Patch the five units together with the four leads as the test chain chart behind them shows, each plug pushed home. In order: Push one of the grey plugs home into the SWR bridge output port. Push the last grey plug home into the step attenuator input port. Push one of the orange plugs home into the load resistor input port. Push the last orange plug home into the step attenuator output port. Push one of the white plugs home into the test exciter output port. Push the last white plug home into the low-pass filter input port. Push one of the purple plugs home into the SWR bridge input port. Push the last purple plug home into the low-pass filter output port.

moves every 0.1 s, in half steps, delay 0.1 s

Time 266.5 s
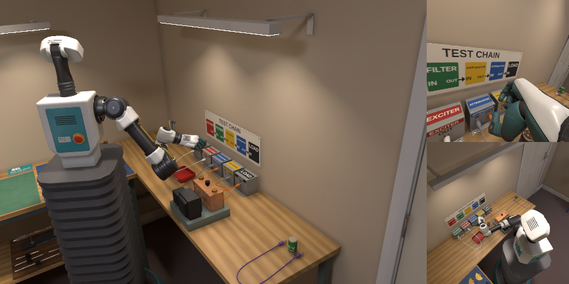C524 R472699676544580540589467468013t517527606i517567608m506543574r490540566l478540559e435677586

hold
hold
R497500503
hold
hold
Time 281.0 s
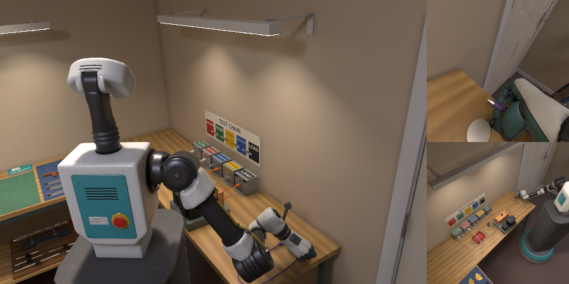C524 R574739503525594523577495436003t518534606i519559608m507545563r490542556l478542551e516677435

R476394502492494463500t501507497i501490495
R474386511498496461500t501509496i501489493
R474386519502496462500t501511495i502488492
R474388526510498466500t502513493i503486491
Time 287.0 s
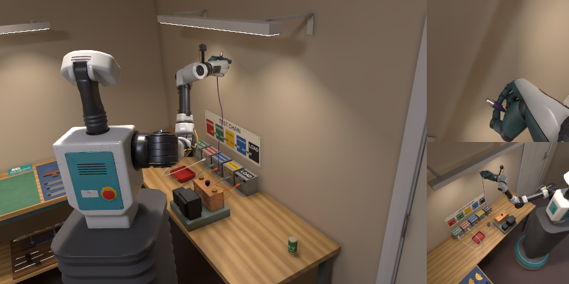C524 R503573649505487599597523498003t518533606i518558608m507546562r490543555l478542550e461642563

B545528506
B547529507
B547530507
B547530507
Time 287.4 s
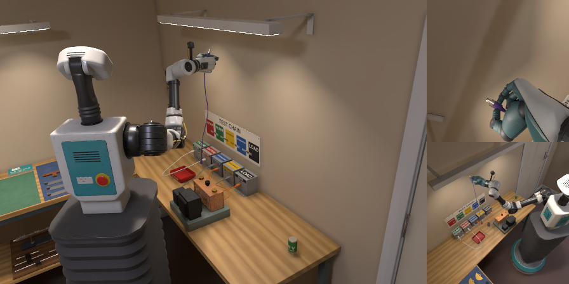C524 R491573669503487599597523500003t518533606i518558608m507546562r490543555l478542550e448642584

B548531507
B550531507
B549531507
B548530507
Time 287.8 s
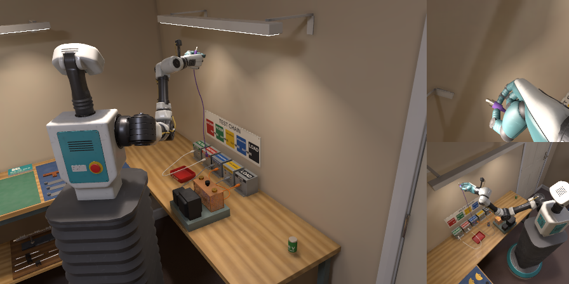C524 R473573695501487599597522502003t518533606i518558608m507546562r490543555l478542550e434642607

B548530507
B547529507
B546529507
B544528507
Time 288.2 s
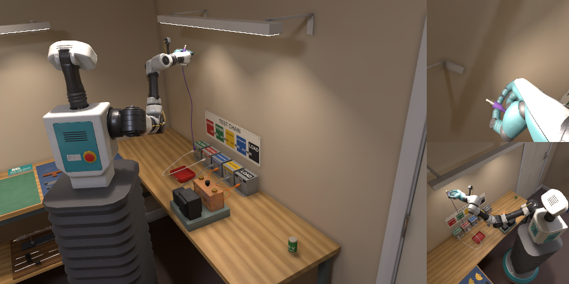C524 R457573718499487599597523504003t518533606i518558608m507546562r490543555l478542550e420642629

B542526506
B540525506
B537523506
B535522505
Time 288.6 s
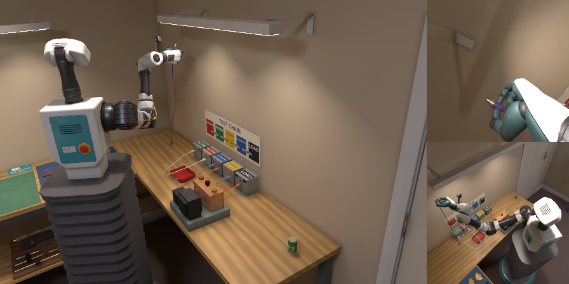C524 R442573737497487599597523506003t518533606i518558608m507546562r490543555l478542550e407642648

B532520504
B529518504
B526516504
B522514504
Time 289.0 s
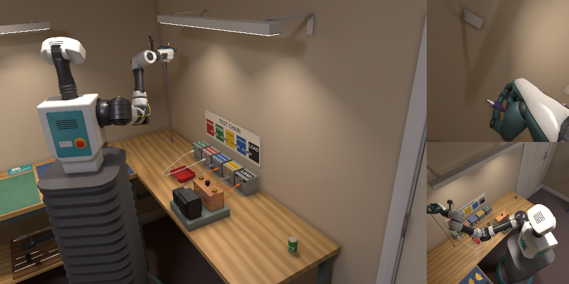C524 R431573751495487599597522507003t518533606i518558608m507546562r490543555l478542550e396642662

B519512503
B515510502
B512507501
B508505501
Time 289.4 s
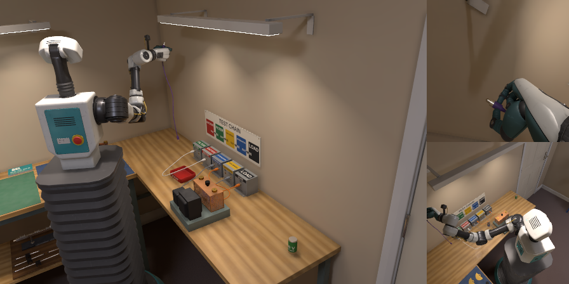C524 R424573760495487599597523508003t518533606i518558608m507546562r490543555l478542550e390643671

hold
hold
hold
hold
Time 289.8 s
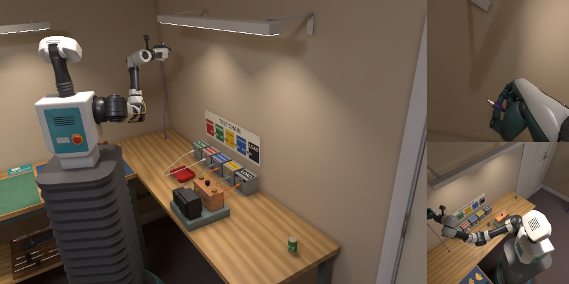C524 R424573761494487599597523508003t518533606i518558608m507546562r490543555l478542550e389643673

hold
hold
hold
hold
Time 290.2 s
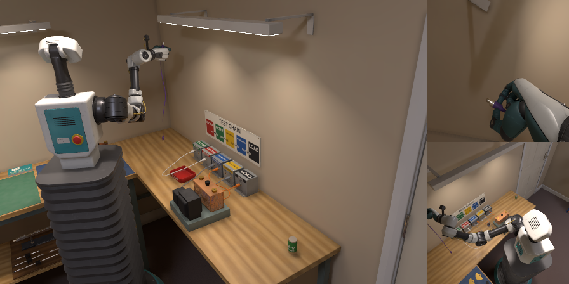C524 R423573761494488599597523508003t518533606i518558608m507546562r490543555l478542550e388642673

hold
hold
hold
hold
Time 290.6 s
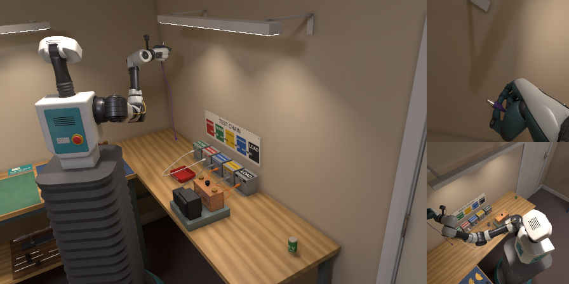C524 R423573761494487599597523508003t518533606i518558608m507546562r490543555l478542550e388642673

hold
hold
hold
R501530487494502502500
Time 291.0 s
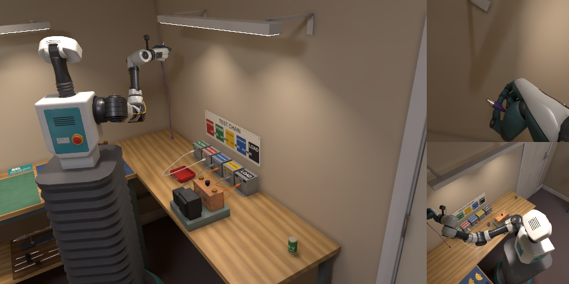C524 R423573761494487599597522508003t518533606i518558608m507546562r490543555l478542550e388642673

R502566477487504506500
R504594468482506509500i502492496m500500501
R504598460482508509500t501508496
R501600452482508509500t501509496i502490495
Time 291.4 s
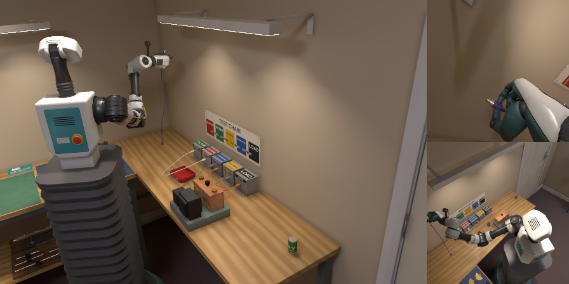C524 R425587757498496600596527503003t518533606i519558608m507546562r490543555l478542550e388649670

R498598447482508509500t501511495i502489494
R498594440482508511500t502512494i502487492
R499590436482508511500t502514493i502486491
R503586429484510511500t503515492i501485490
